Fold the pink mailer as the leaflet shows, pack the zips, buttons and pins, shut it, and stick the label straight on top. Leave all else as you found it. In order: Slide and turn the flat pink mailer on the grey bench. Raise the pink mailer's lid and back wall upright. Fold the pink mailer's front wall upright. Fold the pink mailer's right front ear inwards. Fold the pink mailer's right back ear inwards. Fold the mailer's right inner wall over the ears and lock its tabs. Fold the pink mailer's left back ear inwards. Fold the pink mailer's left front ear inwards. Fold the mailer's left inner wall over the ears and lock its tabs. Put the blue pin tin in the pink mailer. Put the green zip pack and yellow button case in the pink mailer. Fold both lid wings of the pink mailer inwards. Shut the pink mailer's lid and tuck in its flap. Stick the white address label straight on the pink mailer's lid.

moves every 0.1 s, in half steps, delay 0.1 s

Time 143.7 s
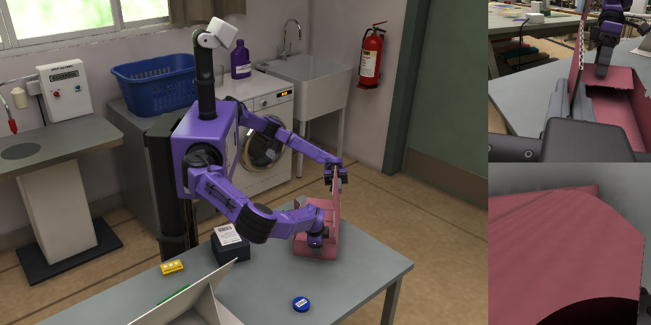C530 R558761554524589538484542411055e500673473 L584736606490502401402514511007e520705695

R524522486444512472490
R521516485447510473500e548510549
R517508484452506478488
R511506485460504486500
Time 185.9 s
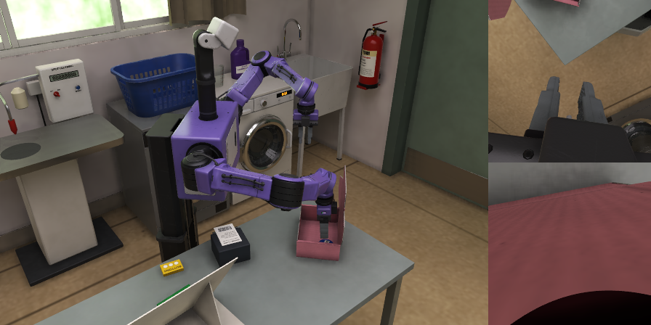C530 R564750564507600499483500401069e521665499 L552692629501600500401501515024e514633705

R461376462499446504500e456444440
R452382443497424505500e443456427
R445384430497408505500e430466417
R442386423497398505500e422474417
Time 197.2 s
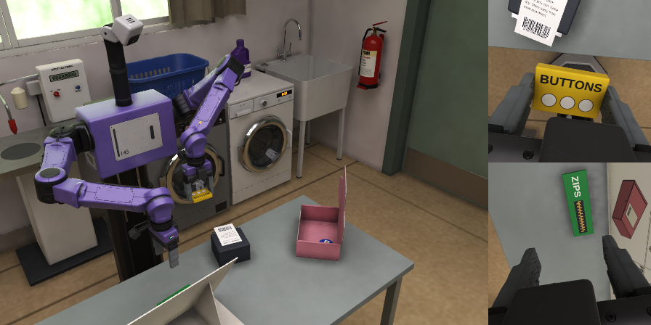C530 R430737504499600501568501427072e349671520 L454710575504600493416499446075e481618648

R525624482498498498500 L587386612502486500500e521502676
R514570489 L582396609502488502500e525532665
R505528497 L559426581502492502500e520538616
L531458548e512528563
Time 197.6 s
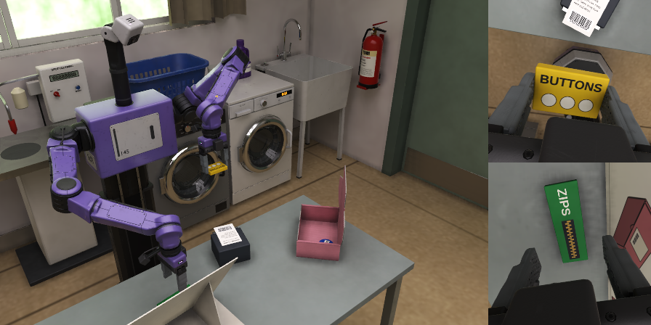C530 R434753501499600500569501427072e355679523 L467693592503600493420499441075e485620675

Le505512521
hold
hold
hold
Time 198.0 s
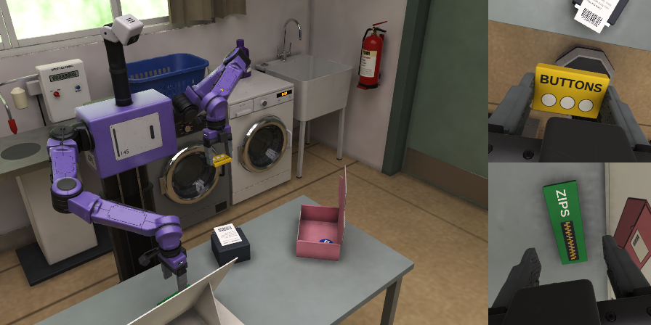C530 R433753501500600500569500427072e355679523 L468691594503600494420499440075e486622678

hold
hold
L502500502
R500498500
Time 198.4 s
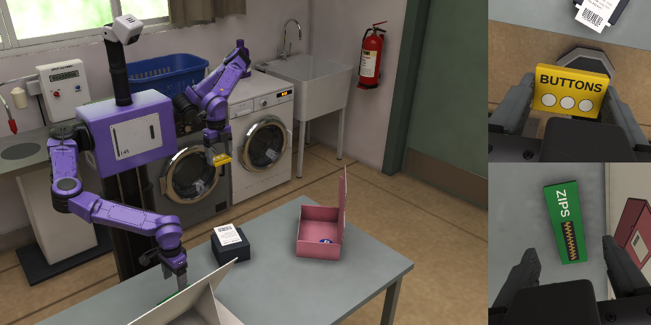C530 R434753501500600500569500427072e355679523 L469691594504600494420499440075e486622678

hold
hold
hold
hold
hold
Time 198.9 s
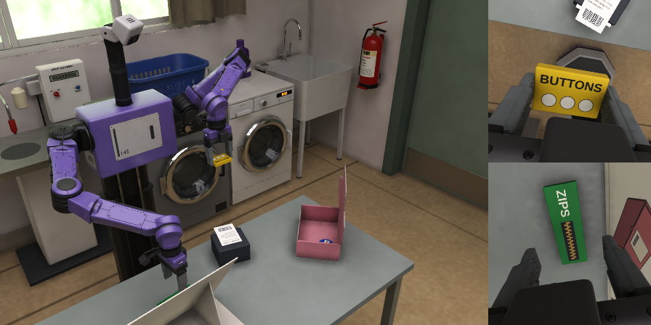C530 R434753502500600500569500427072e355679523 L469691594504600494420499440075e486622678

R498534500
R498566500
R498584500
R500582500e516542517
R500572500
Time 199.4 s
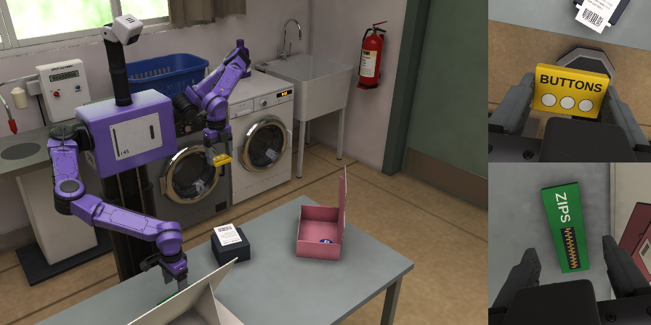C530 R433761502500600500569500427072e356682524 L469691594504600494420499440075e486622678

R500560502
R500538500
hold
hold
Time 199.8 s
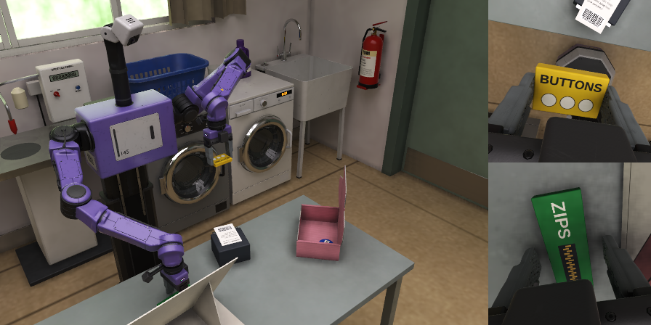C530 R433771502500600500569500427072e359688527 L469691594504600494420499440075e486622678

R500502500500500500497
R500500500500500500496
hold
R500500500500500500497
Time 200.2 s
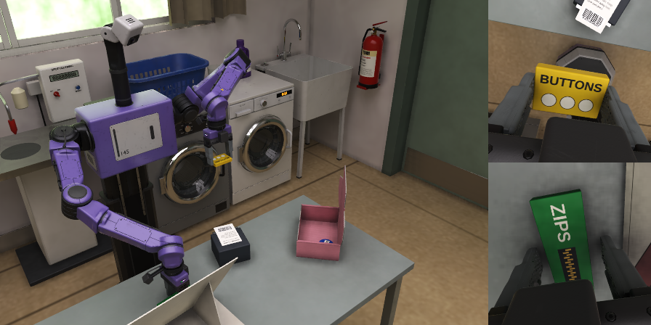C530 R433772502500600500569500427068e359688527 L469691594504600494420499440075e486622678

hold
R500500500500500500497
hold
R500500500500500500497
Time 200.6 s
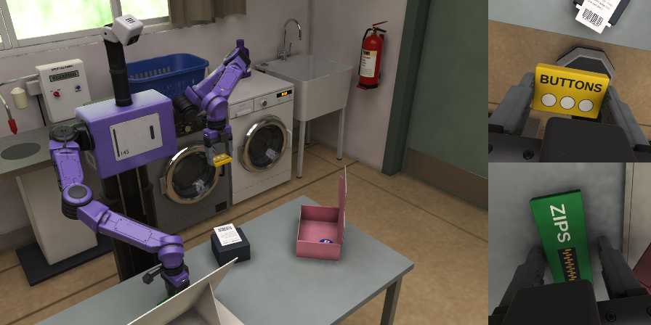C530 R434772502500600500569500427062e359688527 L469691594504600494420499440075e486622678

hold
R498500500500500500497
hold
R498500500500500500497
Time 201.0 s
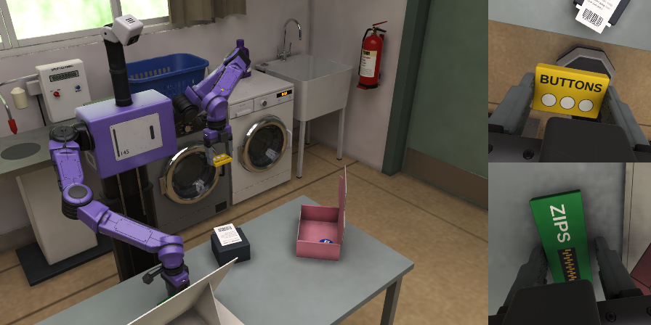C530 R433772502500600500569500427056e359688527 L469691594504600494420499440075e486622678

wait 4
R500500498
hold
hold
hold
R500500500500500500497
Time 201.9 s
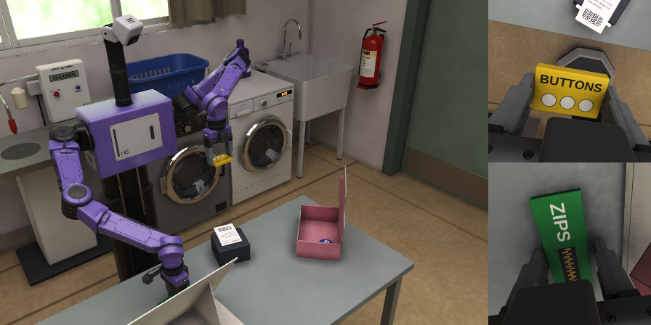C530 R433772501500600500569500427053e359688527 L469691594504600494420499440075e486622678

R500500500500500500496
hold
R500500500500500500497
hold
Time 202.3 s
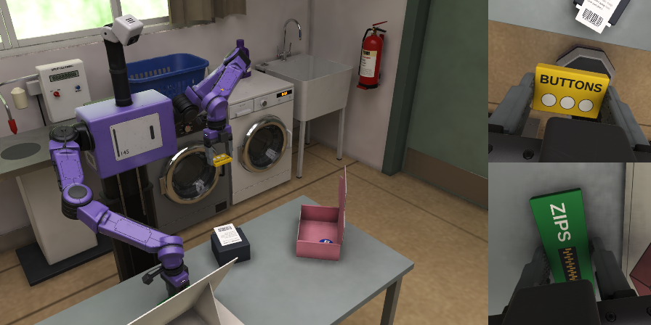C530 R433772501500600500569500427046e359688527 L469691594504600494420499440075e486622678

R500500500500500500497
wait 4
R498456500
R498412500e473462479
R493368504
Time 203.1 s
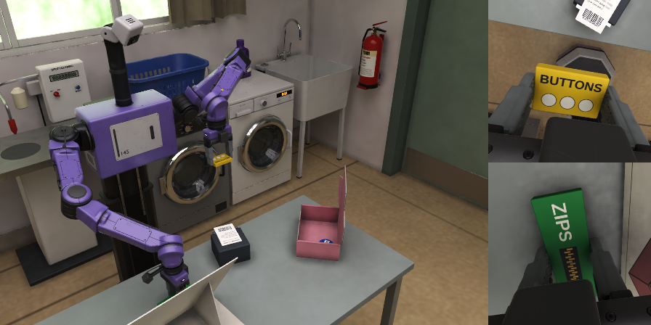C530 R433769501500600500569500427044e359688527 L469692594504600494420499440075e486622678

R486346511
R479336517500502500500e452422470
R472332521e451420474
R468330524e448418479
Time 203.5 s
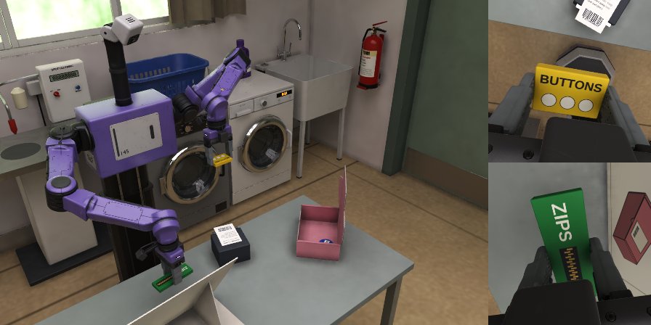C530 R431745503500600500568500427044e352677522 L469692594504600494420499440075e486622678

R464328524500502502500e450418487
R463330527
R463330527500502502500
R460338530500504502500e460418503
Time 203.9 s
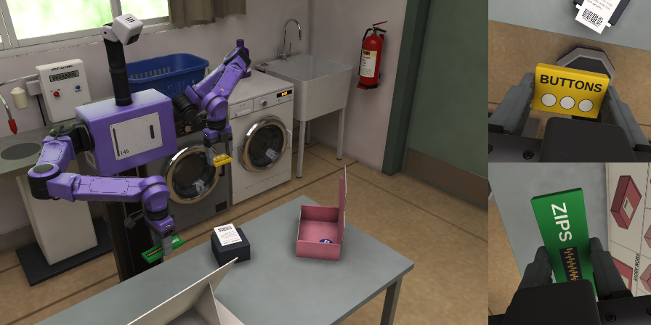C530 R425715507500600499567499426044e342660519 L469691594504600494420500440075e486622678

R453348535
R435376547502504502500
R416406562502506500500
R390444578502508502500e394470510 L498498500
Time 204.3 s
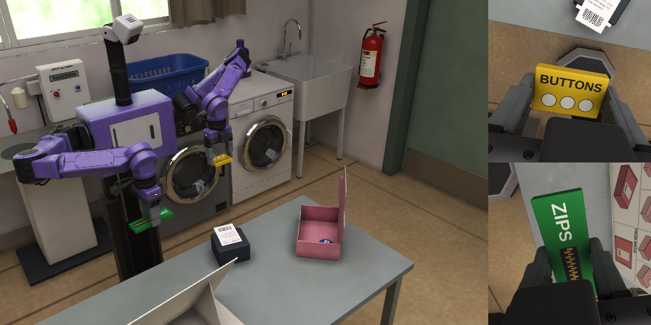C530 R418695513500600499566499425044e336651519 L469692594503600494420499440075e486622678

R373474592502510502500e378488513
R362494599502510502500e371500521
R366504598500508502500e375508526
R402508573500506502500
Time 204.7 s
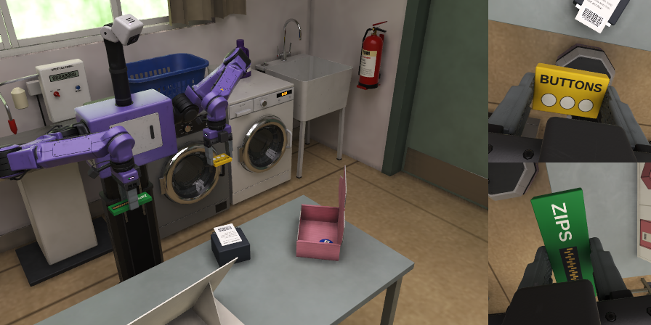C530 R396691528501600499561499421044e313648523 L469691594503600494420499440075e486622678

R444506543
hold
hold
R498502502502500502500
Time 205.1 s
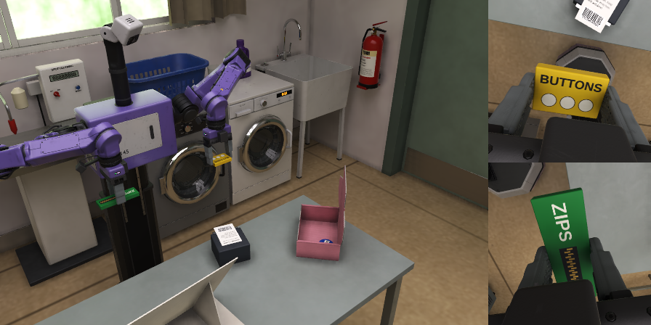C530 R389691534500600499560499420044e307649524 L469691594504600494420499440075e486622678

hold
B501500501
B505500506
B513500517
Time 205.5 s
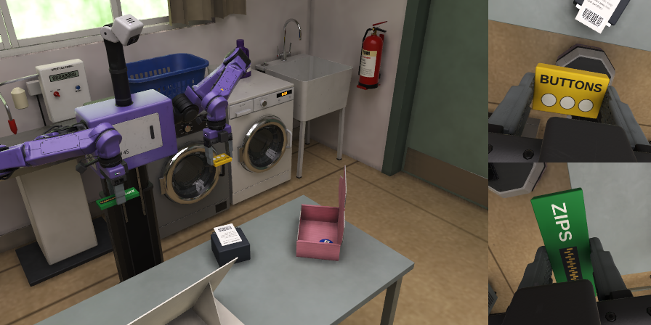C530 R389692534500600500561500420044e307649524 L469691594504600494420499440075e486622678

B523501530
R509502496 L507504496 B533501542
L510504498 B541502551
B548503560
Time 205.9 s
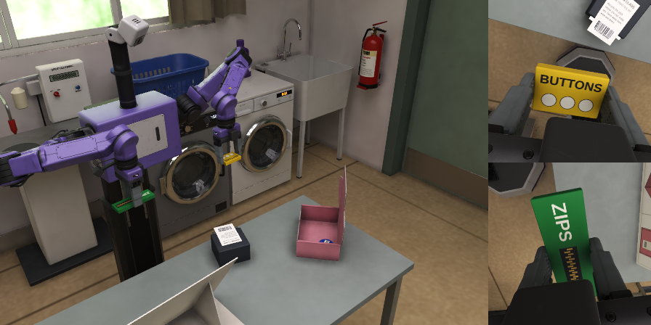C530 R407691528500600500568500427044e322649512 L480691596504600495427500432075e488622680

B553503567
L503500503500498500500 B557504571
B560504575
R504500501 B561504577
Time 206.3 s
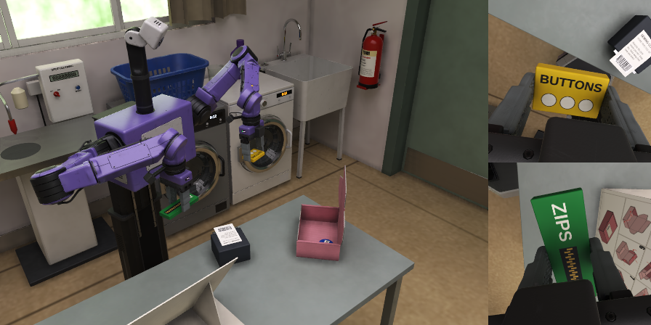C530 R446692521500600500582500443044e364649489 L503691603505600496443500418075e494622687

B560504575
B558504573
B554504567
B548503560
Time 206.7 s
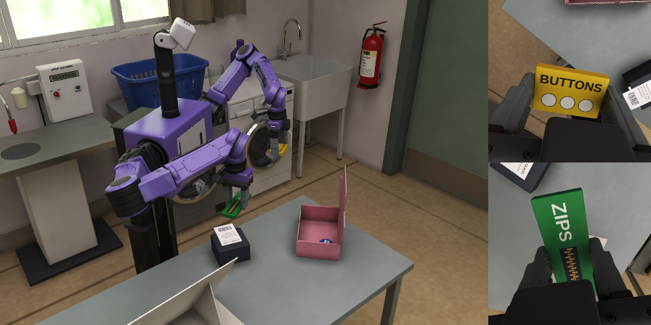C530 R490692522500600500593500463044e418649473 L527692615506600497463500407075e498622695

B541503551
B533502541
L494498499 B524501530
R492496500 B515501517
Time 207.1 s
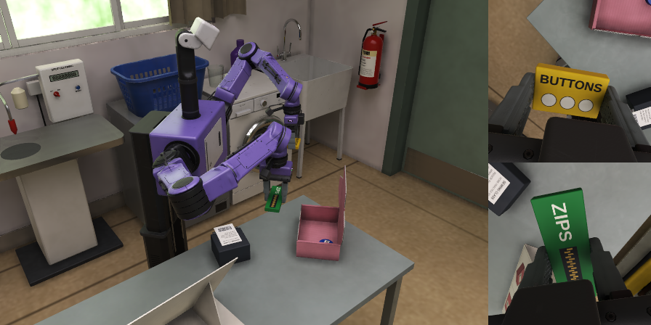C530 R518692529499600500597501477044e457649469 L541692626506600498477499403075e500622701

R491496498
L493496497502502498500
R493498497
L498498498
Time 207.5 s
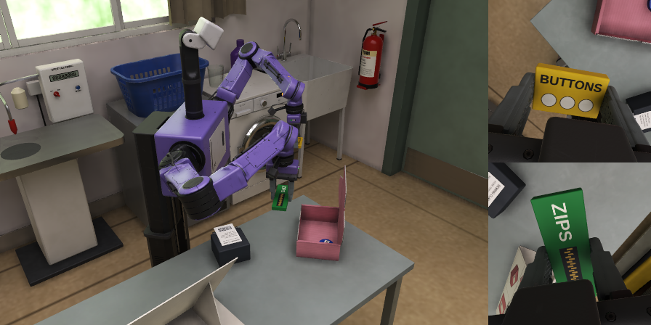C530 R521691530500600500598500478044e464649469 L542691627507600498479500402075e501622702

hold
hold
hold
hold
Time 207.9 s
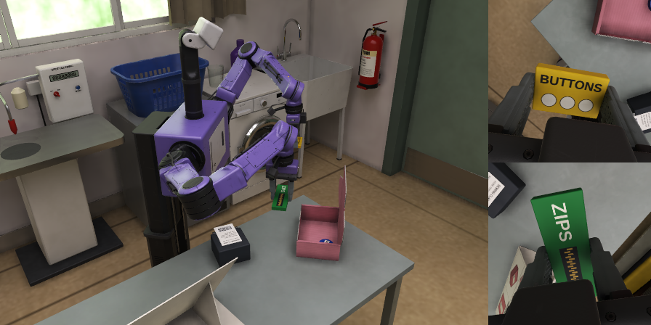C530 R521692530500600500598500479044e464649469 L542692628507600499478500402075e501622702

R501504504
R525534527
R549568555
R571596576500498500500
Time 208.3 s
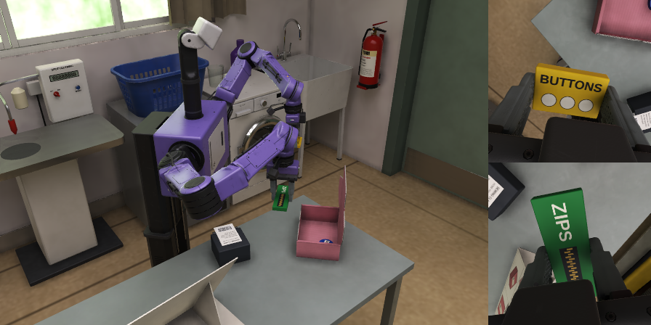C530 R522694532500600500598500479044e466649470 L542691627507600499478500402075e501622702

R579608589e609534555
R580612593e608548562
R578612593502498498500
R578612593502498498500
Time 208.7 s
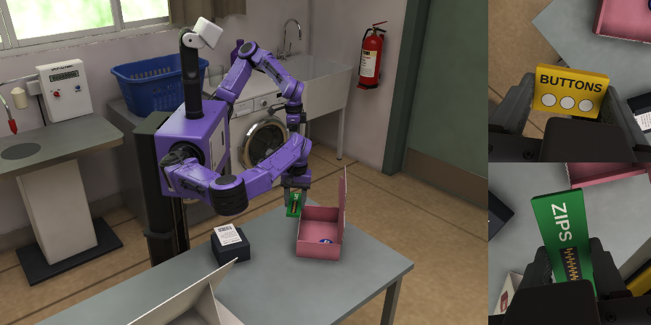C530 R535711545499600499598501479044e482653477 L542691628507600499478500402075e501622702

R579612595
R574610600502498498500e585562596
R567606608502498498500e576562600
R555600617e568564610
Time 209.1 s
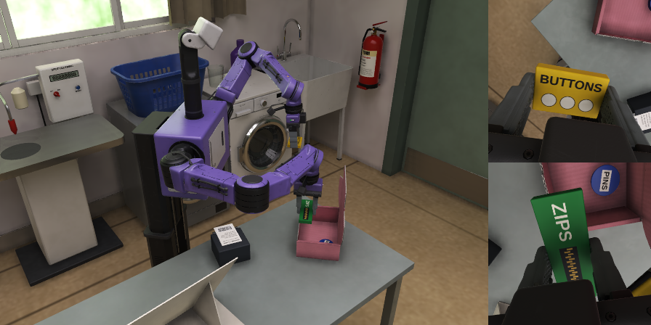C530 R547728560499600500598501481044e497661491 L542691628507600499478500402075e501622702

R545594619e559562616
R528592590e539558590
R514594554e519556557
R505602521e505558532
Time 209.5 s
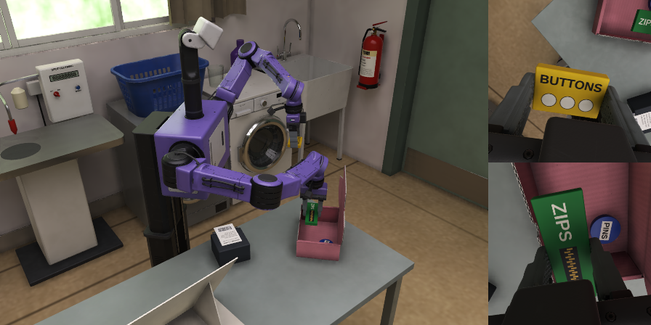C530 R554744577499600500598501481044e507671508 L542691628507600499478500402075e501622702

R499608506e499560521
R498608500e496560519
R498602500e494556520
R500582500e496542517
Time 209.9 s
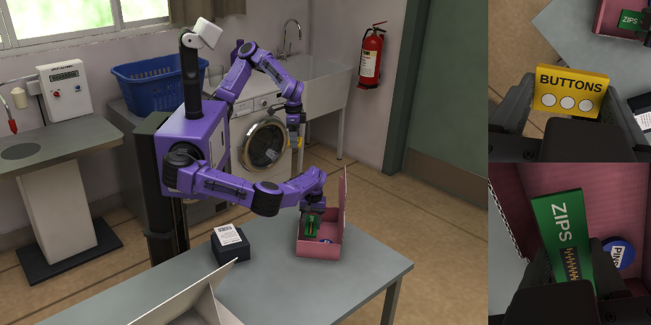C530 R554762578500600500598500481044e507682514 L542691627507600499478500402075e501622702

R500564500500500498510e495534513
R500538500
R500520500
hold
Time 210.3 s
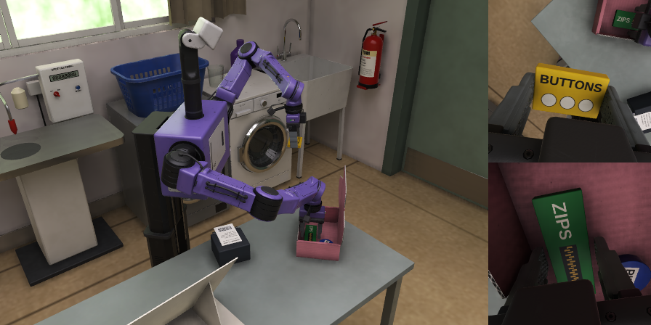C530 R554770578500600500598500481054e507686515 L542691628507600499478500402075e501622702

R500502498500500500500
hold
hold
hold
R502444500 L516542470
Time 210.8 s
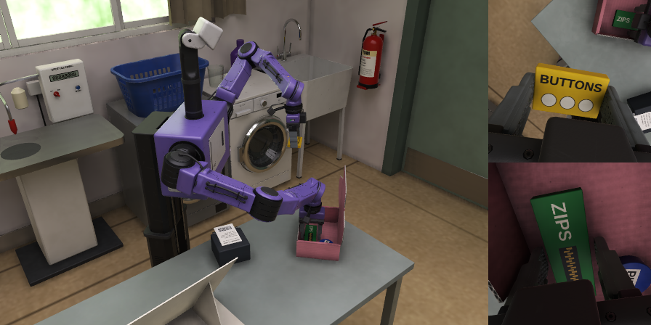C530 R554771578500600500598500481054e507687515 L542691628507600499478500402075e501622702

R504392499e507442478 L534586441500498500500
R505354497e508422470 L549624415e599504402
R502350489500500502497e503422467 L555638406500498500500e608520388
R495366468502500502500e491428453 L554642402498498500500e605536382
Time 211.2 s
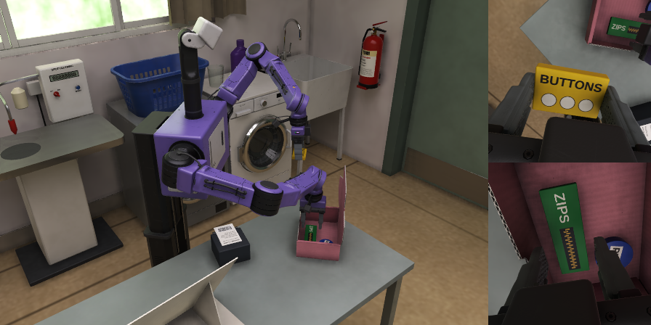C530 R555755578501600500598499481054e508680513 L547704619507600500479501402075e509621694

R488384445e479440433 L554642402498498498500e597550378
R481410408504500499500e459454407 L557636399498496498500e589564375
R480428375506498499500e438468387 L565630395e580578373
R478444349508498500500e419478377 L575618389e568590374
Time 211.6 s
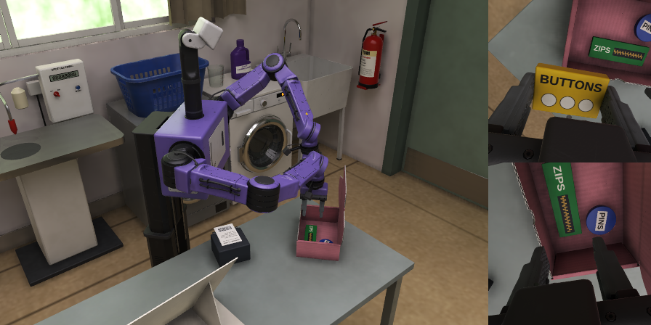C530 R553737569501600502598499481051e505670503 L557726604506600500481501402075e525627674

R480450338510500500500e407484379 L580610390
R488452339510500500500e404488394 L564602418
R505450347510500500500e414488417 L540600452
R536444367512500497500e443494449 L524602480
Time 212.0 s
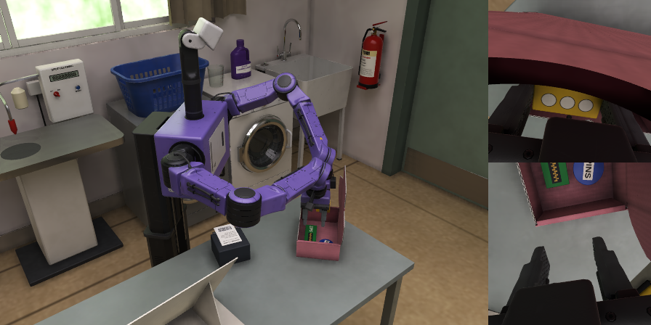C530 R551729543502600508598499481051e491666484 L568744588506600500482501402075e535642655

R569438386514500497500 L519608494
R601432403514500497500 L516608498
R616434416514500497500 L514602499
R592452444510500498500 L508586500
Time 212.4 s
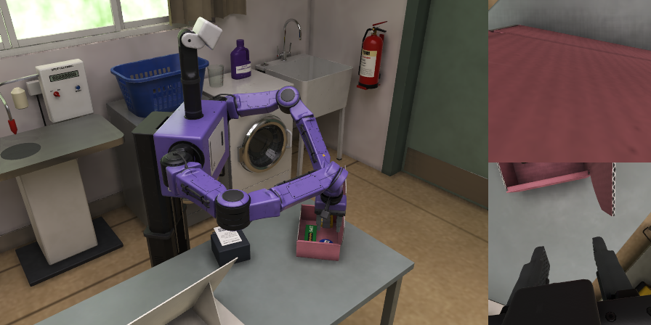C530 R562719525503599515598500481051e485665478 L571760587507600499482501402075e537654648

R553472472 L504564499500500498510e503550487
L500538500e501530496
Re500506502 L498518500e500514500
hold
